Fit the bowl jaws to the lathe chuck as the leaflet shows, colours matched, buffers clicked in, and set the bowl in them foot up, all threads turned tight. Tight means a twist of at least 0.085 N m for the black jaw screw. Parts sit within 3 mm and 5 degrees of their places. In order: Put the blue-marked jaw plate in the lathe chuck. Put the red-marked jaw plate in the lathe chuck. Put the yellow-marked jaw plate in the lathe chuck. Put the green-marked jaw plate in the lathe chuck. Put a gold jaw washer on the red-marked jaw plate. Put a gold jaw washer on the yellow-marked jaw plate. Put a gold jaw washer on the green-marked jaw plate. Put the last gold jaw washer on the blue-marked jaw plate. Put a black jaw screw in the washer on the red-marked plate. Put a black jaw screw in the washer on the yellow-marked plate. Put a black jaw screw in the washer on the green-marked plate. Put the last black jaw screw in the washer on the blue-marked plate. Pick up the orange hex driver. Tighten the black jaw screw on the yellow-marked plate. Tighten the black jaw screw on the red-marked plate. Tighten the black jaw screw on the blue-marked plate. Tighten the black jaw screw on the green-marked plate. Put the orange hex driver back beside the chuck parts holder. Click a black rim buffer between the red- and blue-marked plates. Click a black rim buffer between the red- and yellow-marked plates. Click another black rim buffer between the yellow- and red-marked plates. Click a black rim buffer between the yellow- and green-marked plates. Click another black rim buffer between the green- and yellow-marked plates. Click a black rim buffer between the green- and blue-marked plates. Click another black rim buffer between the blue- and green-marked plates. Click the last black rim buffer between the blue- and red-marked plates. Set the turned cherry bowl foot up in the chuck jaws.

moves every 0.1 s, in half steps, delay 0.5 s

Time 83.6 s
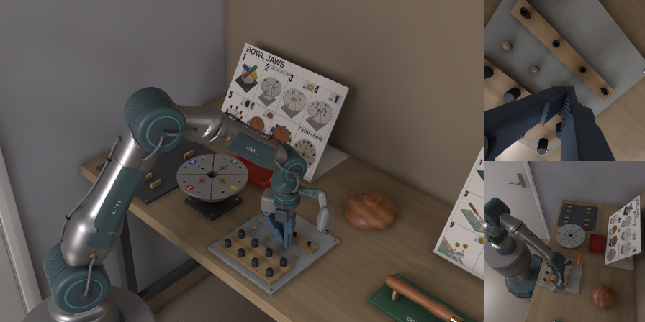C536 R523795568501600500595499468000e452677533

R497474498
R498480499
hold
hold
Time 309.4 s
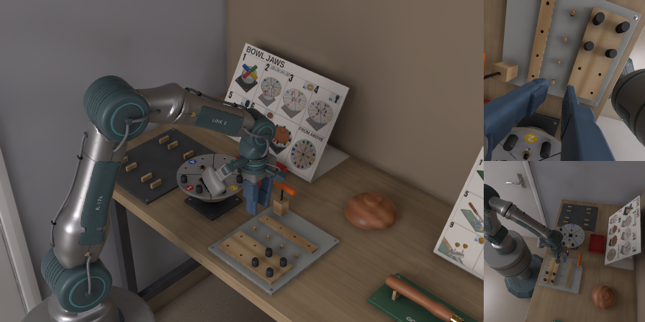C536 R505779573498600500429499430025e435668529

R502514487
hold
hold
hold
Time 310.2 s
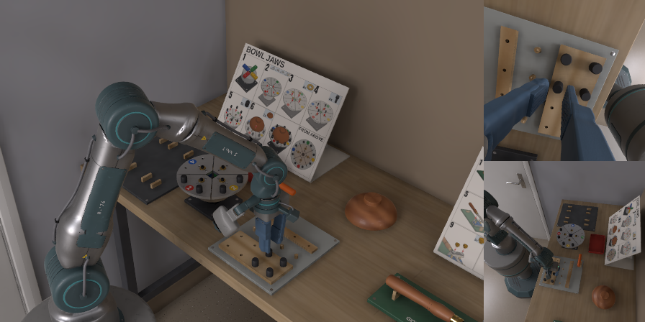C536 R511790557500600500428500430025e440669526

R498522499
hold
hold
R497496498500500500475
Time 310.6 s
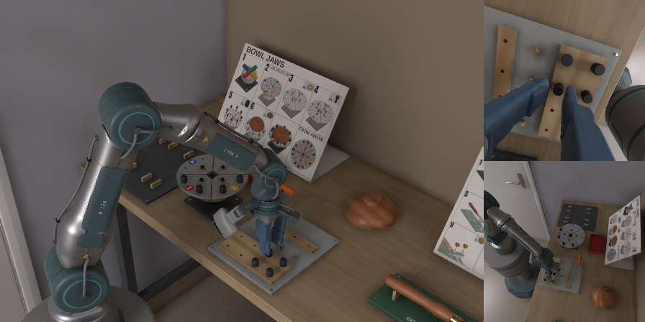C536 R512793557500600500428500430025e442670526

hold
hold
hold
hold
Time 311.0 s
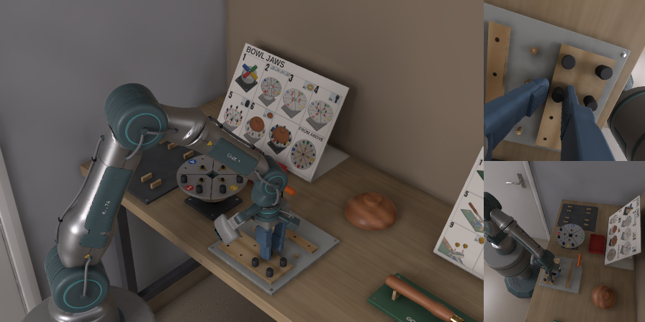C536 R512797557500600500428500430025e444671527

hold
hold
hold
R500482497
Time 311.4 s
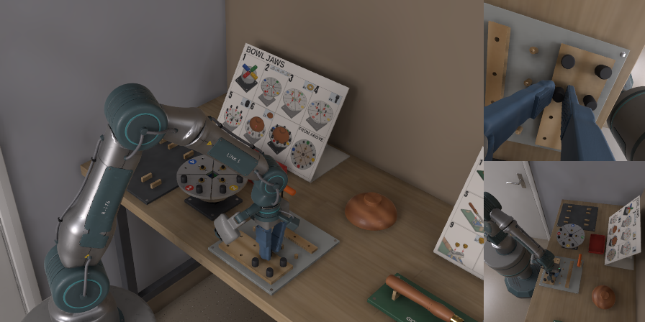C536 R512797557500600500428500430016e444671527

R497464500
R493452512
R489450532
R483448557
R477446580
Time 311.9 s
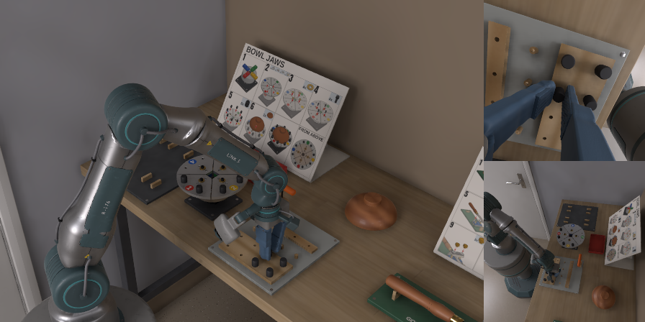C536 R512796557500600500428500430016e444671527

R473446592
R472450596
R471456598
R471460600
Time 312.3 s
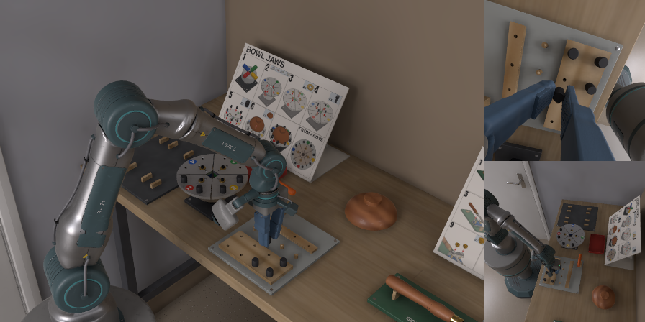C536 R510787562500600500428500430016e440669527

R471466600
R470470602
R469474604
R470480602
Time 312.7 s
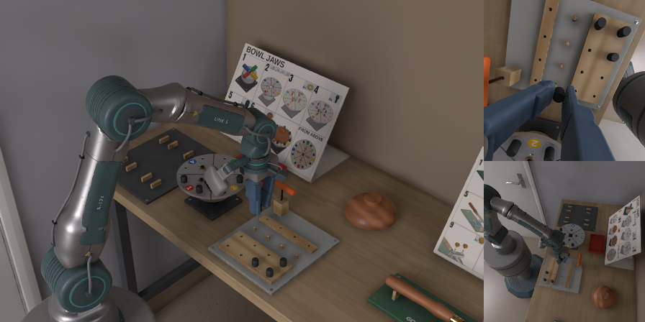C536 R504775584500600499428499430016e435669533

R473494592
R477506575
R485518548
R491522526
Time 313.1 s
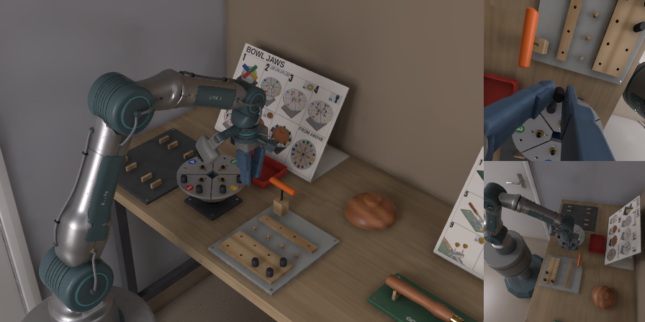C536 R498769606500600499428499430016e436672542

R496514509
R497504500
hold
hold
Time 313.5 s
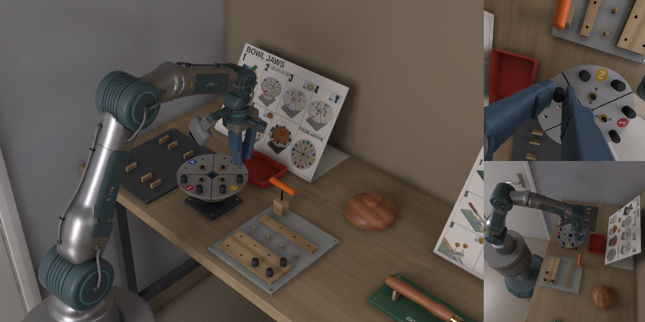C536 R494770622500600499428499430016e437676550

R498504499498500503500
R500510500495500506500
R500512500
R500508500
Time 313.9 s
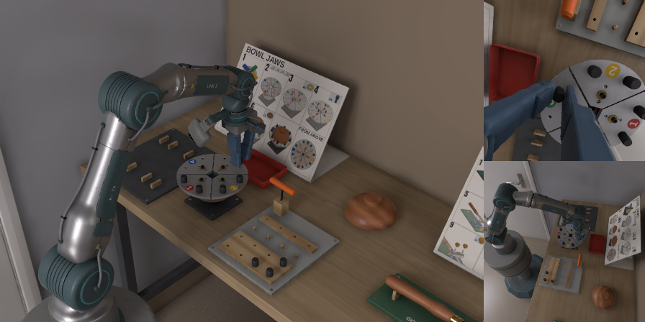C536 R493773624500600500428500430016e438677553

R497508498
R497510498
R498512499
R498512499
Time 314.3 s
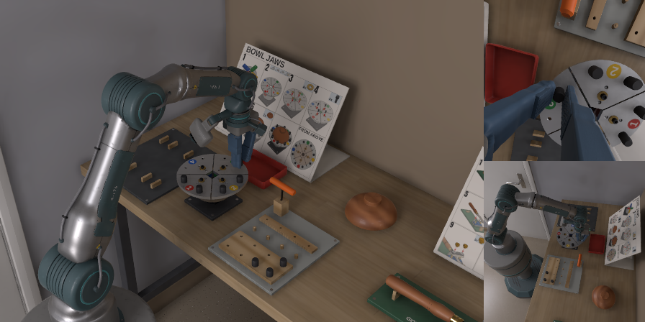C536 R494774624497600497428496430016e439679554

R498516499
R498518499
hold
hold
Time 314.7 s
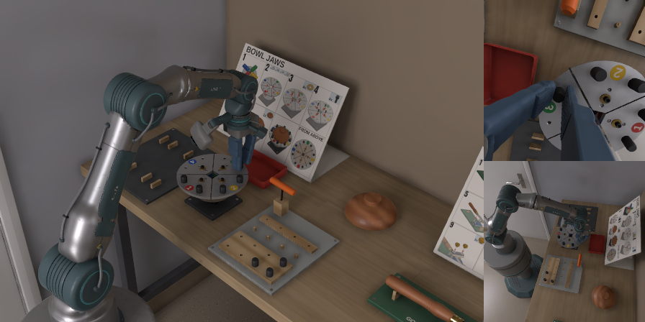C536 R494776624497600498428496430016e440679555

R498510499
R498502499
R498496499
R498492499
R498490499
hold
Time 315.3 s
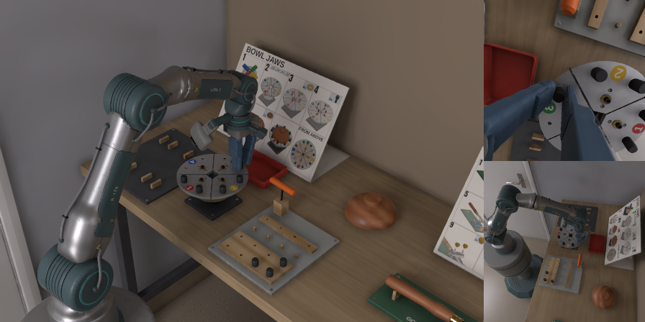C536 R494777624497600498428497430016e440680556

hold
R497494498
R497496498503500500510
R497498498501500498509
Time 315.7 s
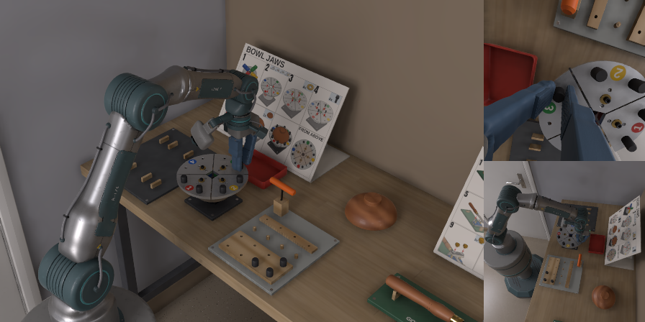C536 R494777624497600497428495430016e440680555

R497498498500500500500
hold
hold
hold
R497496498
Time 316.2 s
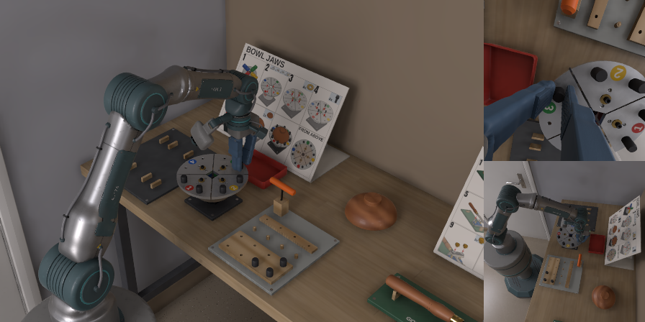C536 R494777624497600497428496430017e440679555

R496492495
R496472495
R496454495
R499456487
R501472471
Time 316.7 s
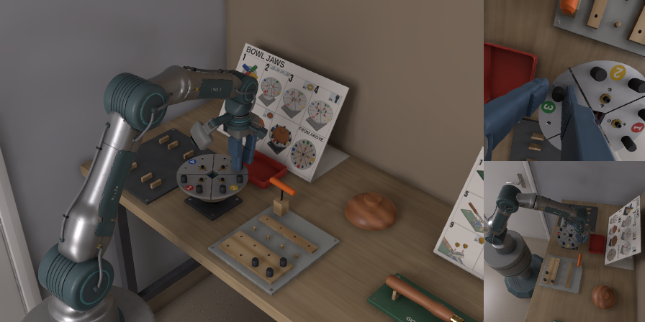C536 R493776624497600497428496430025e440679555

R506486445501500498500
R507496423
R508504407
R509512400
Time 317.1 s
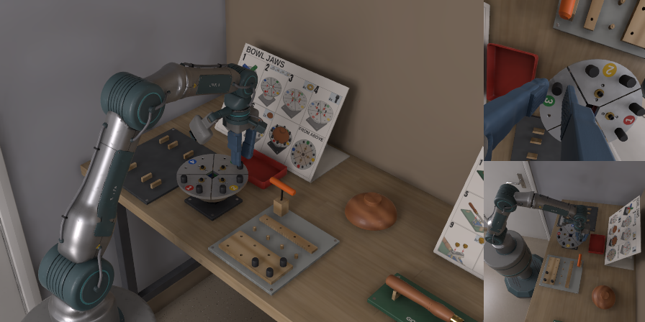C536 R493770623497600498428496430025e439678553

R510518398
R510522398500500497500
R510524398
R510524398
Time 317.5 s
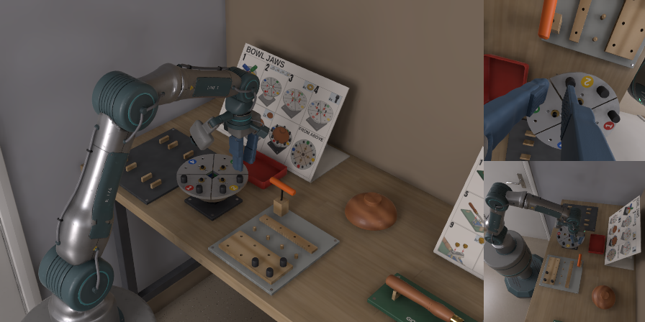C536 R495769611497600498428497430025e436674546

R510526401
R510528401500500497500
R509532403
R509532403
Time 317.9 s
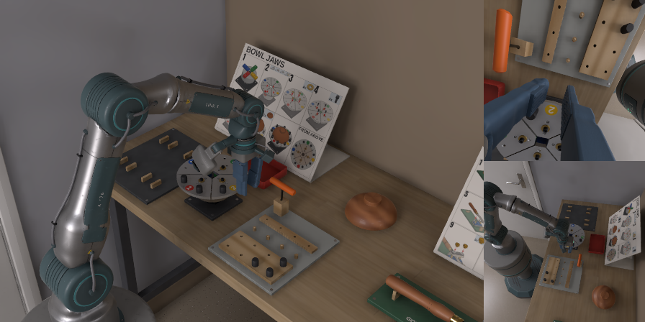C536 R498774587498600499429498430025e432668533

R509534410
R508534421500500497500
R504530444
R501524464
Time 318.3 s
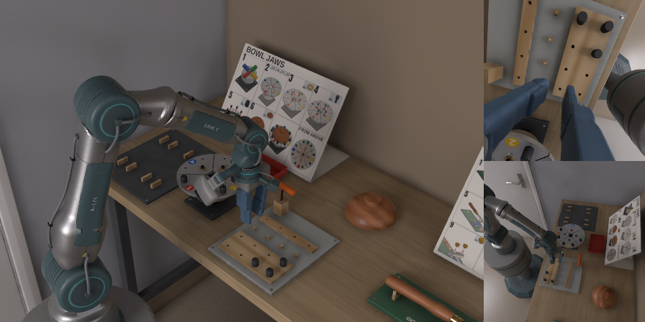C536 R500780566499600500429499430025e430666525

R500512483
hold
R498498499
hold
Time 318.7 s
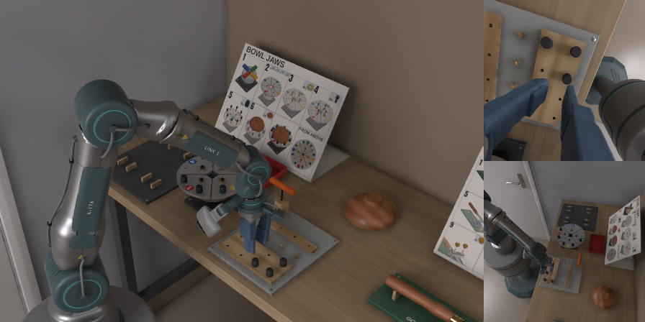C536 R502788550500600501429501430025e432666521

hold
hold
R500506500
R501516498
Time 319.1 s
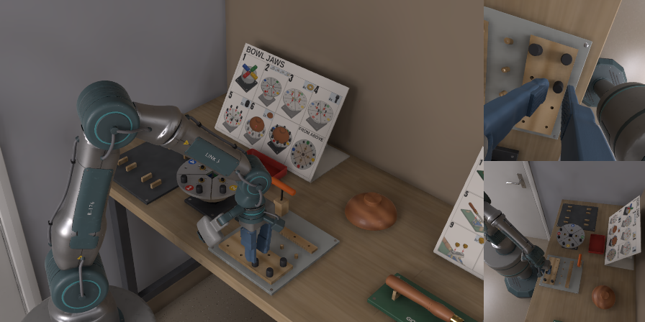C536 R502790548500600500429500430025e432666521

R501528498
R498532499
R498522499
hold
hold
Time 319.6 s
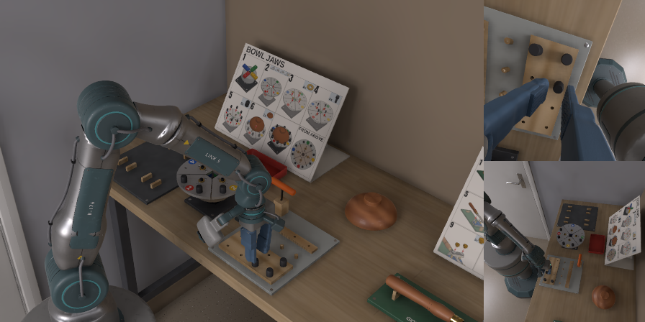C536 R503791548500600500429500430025e434667521

R497496498500500500475
hold
hold
hold
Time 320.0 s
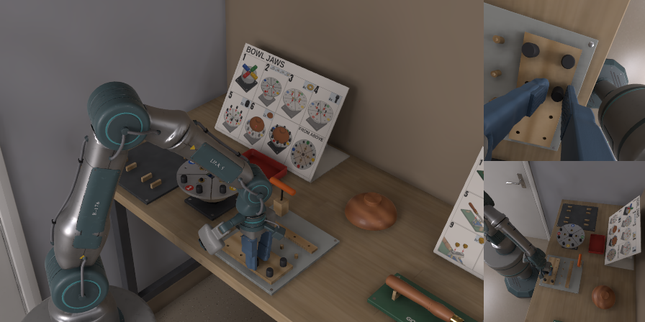C536 R503797548500600500429500430025e437668523

hold
hold
R498482499
R499466502
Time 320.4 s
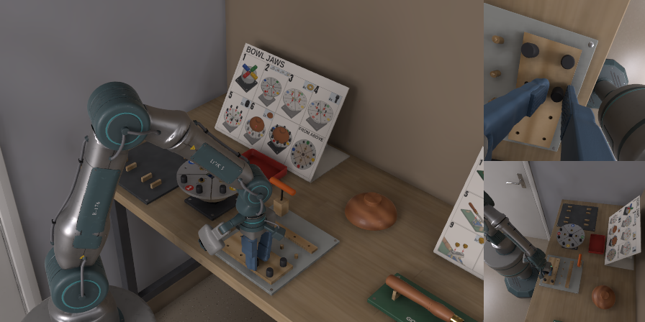C536 R503797548500600500429500430017e437668523

R495454514
R489454532
R483450557
R480450579
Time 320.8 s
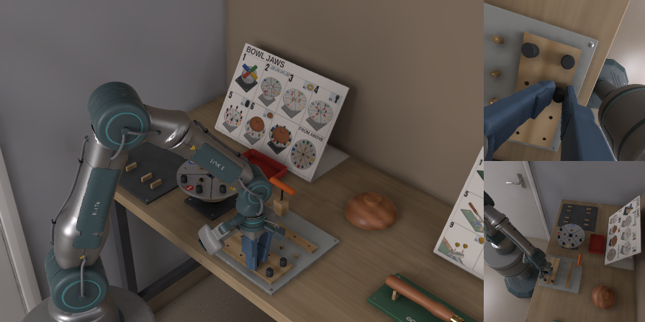C536 R503796548500600500429500430016e436667522

R477450590
R476454594
R474456597
R474460600
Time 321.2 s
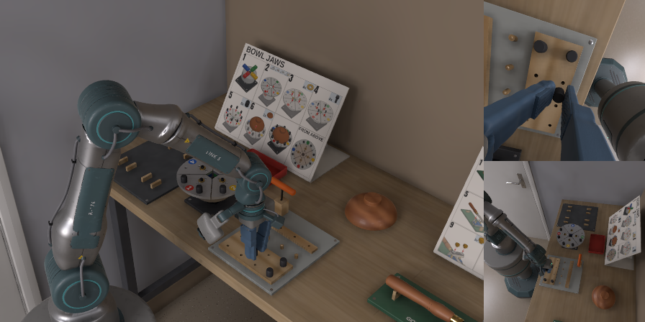C536 R502789552500600500428500430016e432666522

R474462600
R474466600
R476468601
R475472603
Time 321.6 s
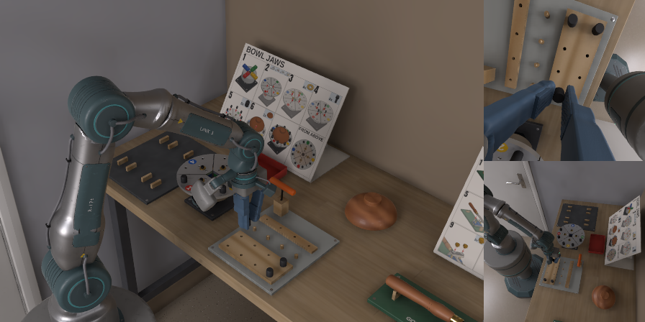C536 R497777573501600499428499430016e428666527

R475476603
R473480602
R475488603
R474496600
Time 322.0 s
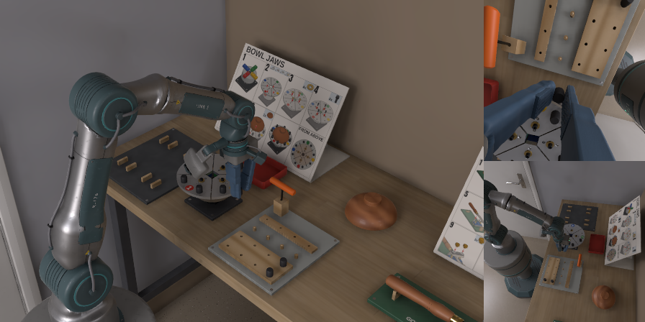C536 R492770594501600499428499430016e429668535

R478510588
R482520569
R488530541
R493530520
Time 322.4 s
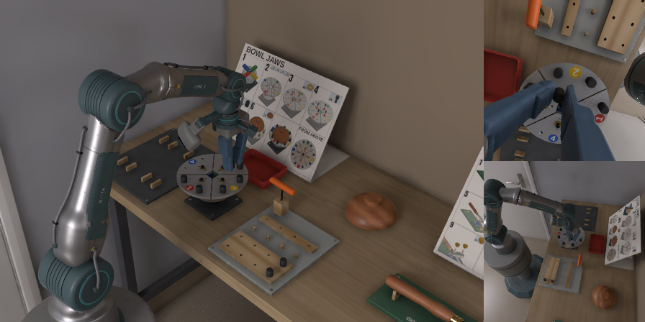C536 R487766614500600498428499430016e431671543

R496518505503500500500
hold
hold
hold
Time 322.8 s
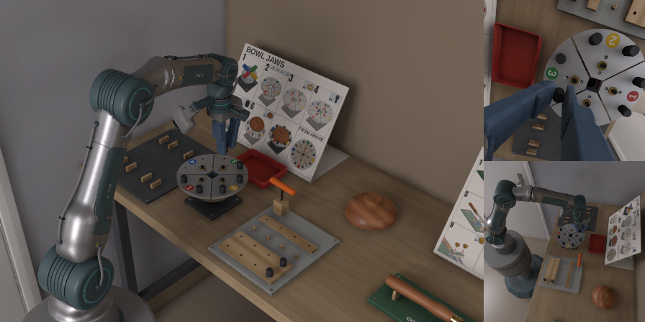C536 R483768633500600498429499430016e434677556

R501504498498500506500
R503510500496500509500
R503512500497500508500
R500510497
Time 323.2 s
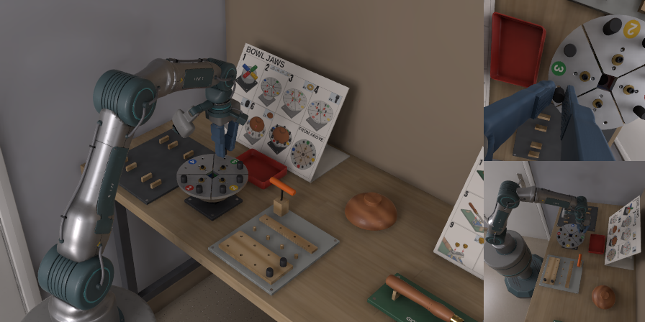C536 R482772635501600500429500430016e434679558

R497508498
R497510498
R497514498
R498512499
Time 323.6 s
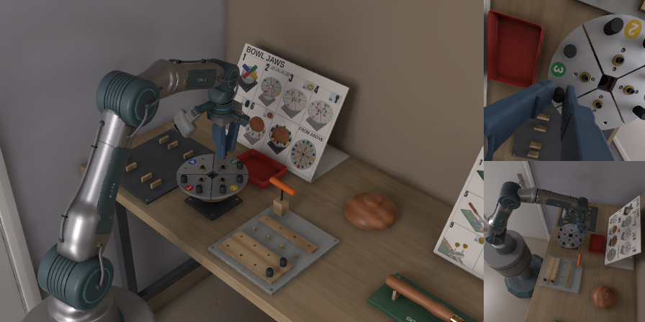C536 R483774636496600498429496430016e437681560

R498514496
R500516497
hold
hold
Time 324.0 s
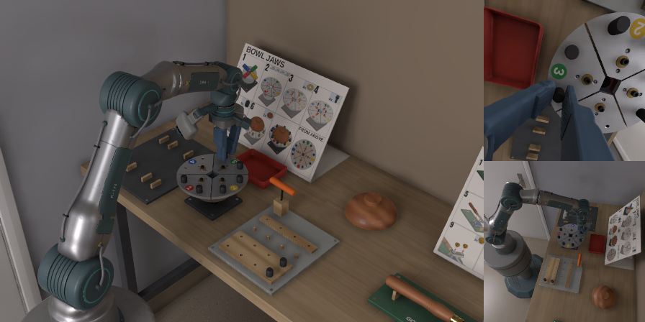C536 R483777636496600498429495430016e437681561

R498508496
R498502496
R498496496
R498492496
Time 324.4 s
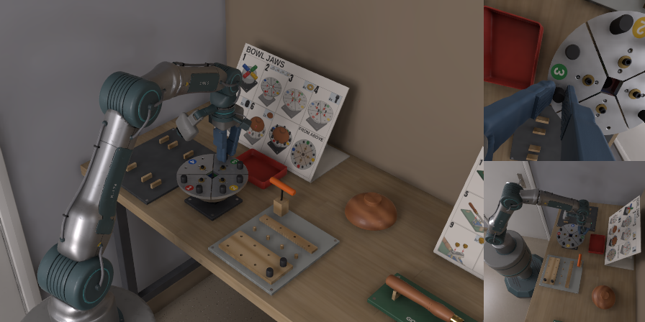C536 R483777636496600498429496430016e437681561

R498490496
hold
hold
R498494496
R498496496500500500510
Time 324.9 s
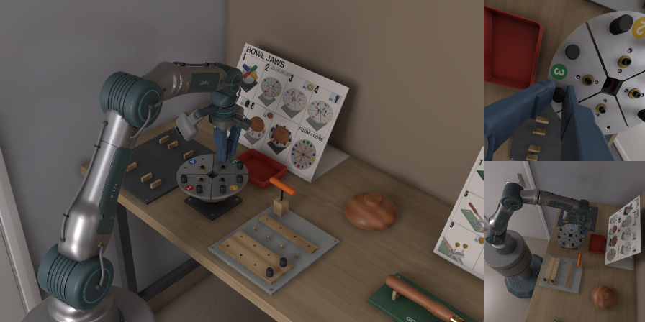C536 R483777636496600497429495430016e437681561

R498498496500500500509
hold
hold
hold
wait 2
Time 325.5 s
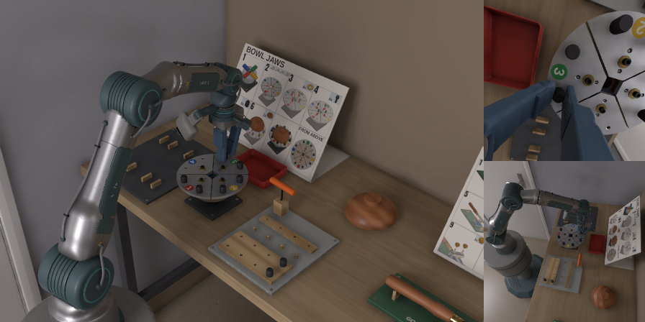C536 R483777636496600498429495430016e437681561

hold
R497496498
R495492496
R495472496
R498452496
R505454484
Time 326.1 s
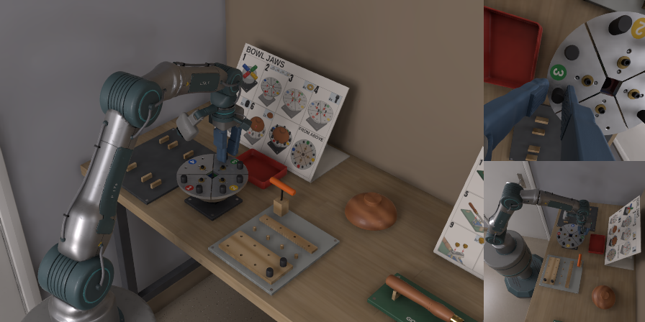C536 R483777635496600497429495430025e437681561

R512468467
R522482442
R532492419500500497500
R538502404
R540506398
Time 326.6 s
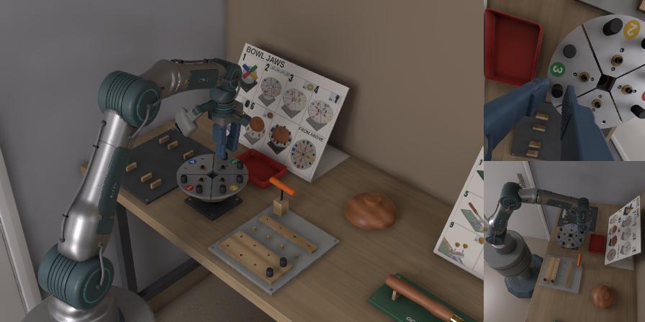C536 R482772635496600498429495430025e436680559

R541510399501500498500
R541514399
R540516398500502497500
R540518398
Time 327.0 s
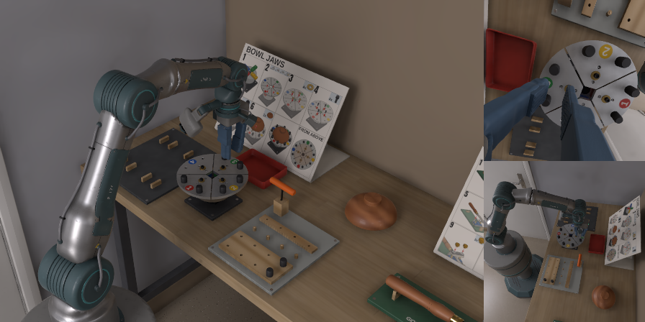C536 R488768621496600498429496430025e435674549

R540520401500500497500
R540520401
R541522399
R541526399498500496500
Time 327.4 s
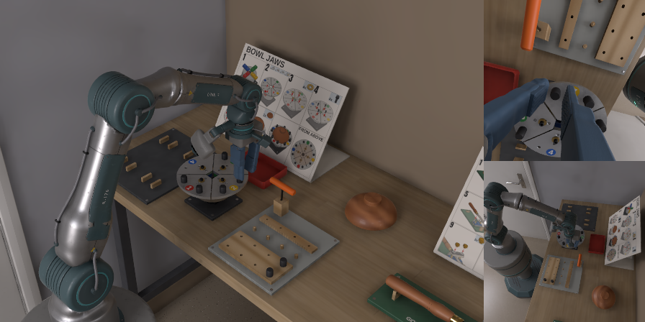C536 R498771600497600499429497430025e435671538

R540530401
R538530404
R536534410500502497500
R532536419
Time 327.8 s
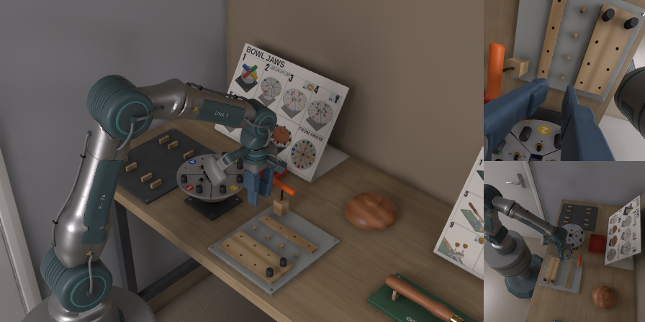C536 R507776579498600500428498430025e437669531

R522534442
R513528465
R503516485
R499504494
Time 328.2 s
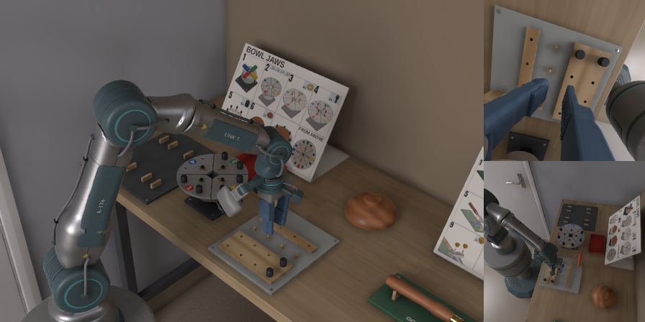C536 R515782559499600500429499430025e441670525

hold
hold
hold
R500506500
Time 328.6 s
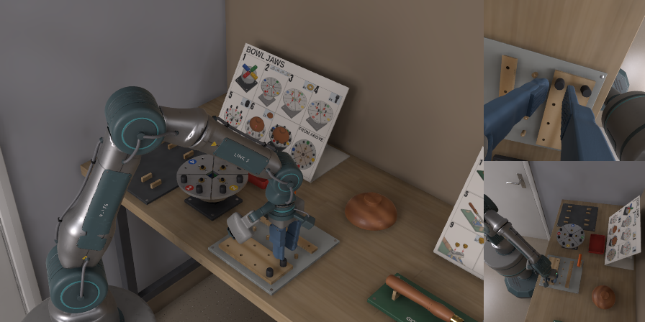C536 R520790548499600500428500431025e445671523

R502516501
R502528501
R500532500
R498522499
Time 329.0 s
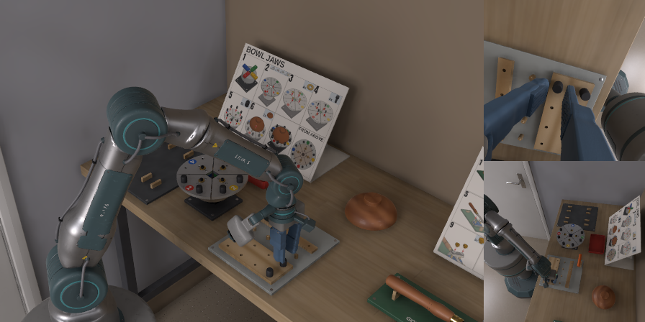C536 R520790548500600500428500431025e445671523

hold
hold
R497498498500500500475
hold
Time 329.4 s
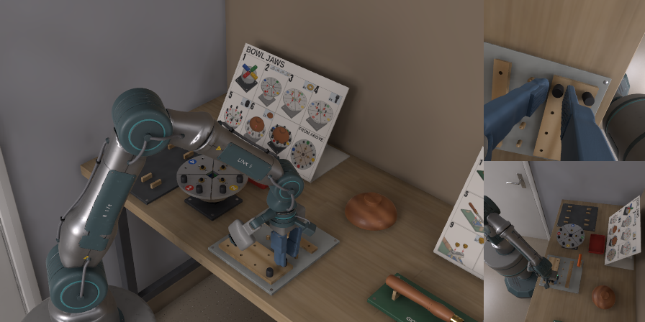C536 R520796548500600500428500431025e449673525

hold
hold
hold
hold
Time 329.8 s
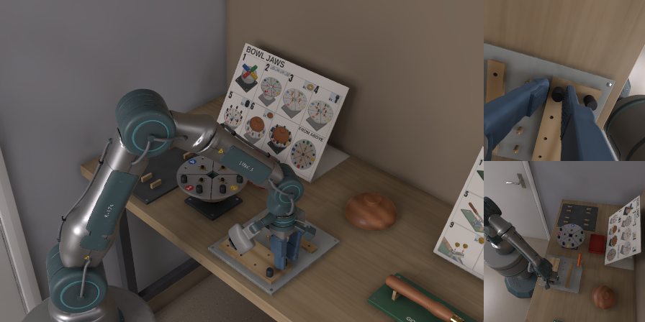C536 R520797548500600500428500431023e449673525

R500482497
R497466500
R490452510
R481450526
R469448546
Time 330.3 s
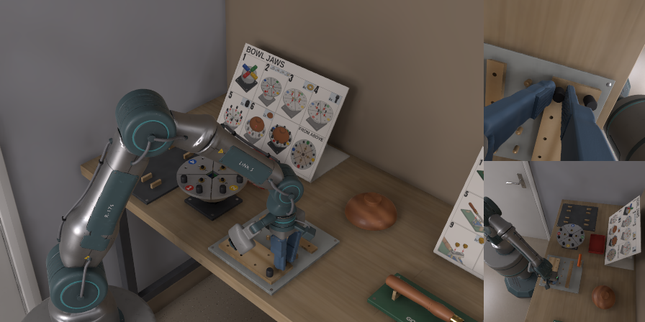C536 R520797548500600500428500431016e449673525

R456450567
R450454580
R446460584
R445464586
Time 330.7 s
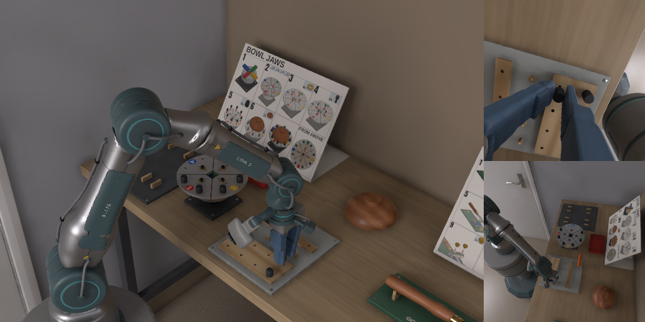C536 R520791549500600500428500431016e446671524

R444466588
R444470588
R444472588
R442476589
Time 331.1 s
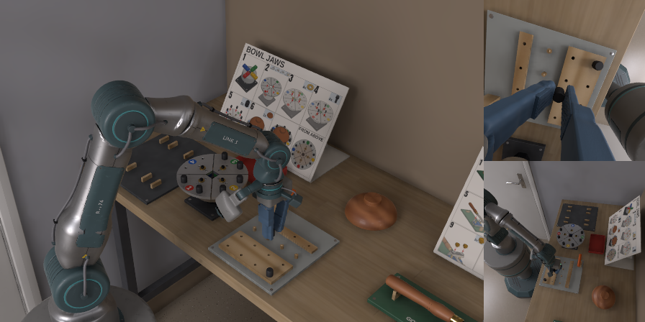C536 R510780565500600499428499431016e436668527

R442478589
R442480589
R442480589
R441484591
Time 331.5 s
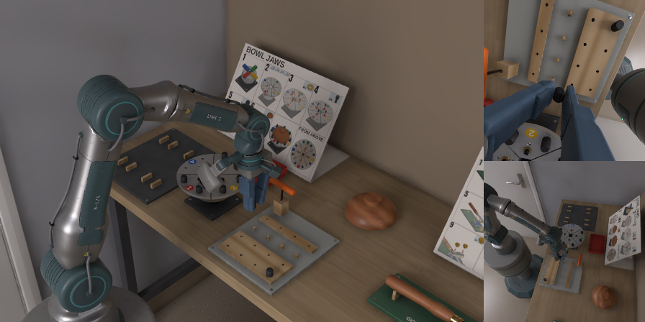C536 R499774583500600499428499431016e431667531

R441488591
R441492591
R442498589
R448506581
